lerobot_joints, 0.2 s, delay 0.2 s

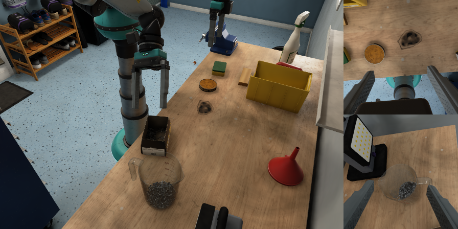R joints -24 134 6 120 69 -69 -27, 399 -436 298, 31 -64 -70, -93 -5 -37, 80. L joints 97 14 -80 82 -85 102 -110, 425 -12 307, 0 0 -100, 0 -100 0, 80. Torso joints 373. Camera 678 -844 714, -34 65 -68, 89 46 1
{"right_j1.pos": -23.7, "right_j2.pos": 133.5, "right_j3.pos": 5.9, "right_j4.pos": 120.4, "right_j5.pos": 68.9, "right_j6.pos": -69.0, "right_j7.pos": -26.7, "right_grip.pos": 100, "left_j1.pos": 97.0, "left_j2.pos": 14.1, "left_j3.pos": -80.0, "left_j4.pos": 82.4, "left_j5.pos": -84.7, "left_j6.pos": 102.4, "left_j7.pos": -110.4, "left_grip.pos": 100, "t1.pos": 373.2}

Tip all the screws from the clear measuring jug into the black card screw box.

{"right_j1.pos": -32.5, "right_j2.pos": 136.8, "right_j3.pos": 12.0, "right_j4.pos": 118.6, "right_j5.pos": 73.8, "right_j6.pos": -78.2, "right_j7.pos": -30.9, "right_grip.pos": 100, "left_j1.pos": 97.1, "left_j2.pos": 14.1, "left_j3.pos": -80.0, "left_j4.pos": 82.4, "left_j5.pos": -84.6, "left_j6.pos": 102.5, "left_j7.pos": -110.4, "left_grip.pos": 100, "t1.pos": 372.7}
